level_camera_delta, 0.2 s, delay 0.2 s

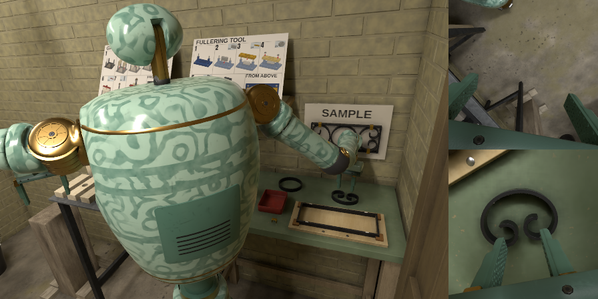R 454 690 1031, 1 100 -1, -81 1 58, 42. L -628 481 795, 0 100 0, -93 0 -38, 110. Base. Camera 741, -4 42 91, 100 9 0

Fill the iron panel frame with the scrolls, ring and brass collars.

R503499499500500499500 L500500500 B500500500
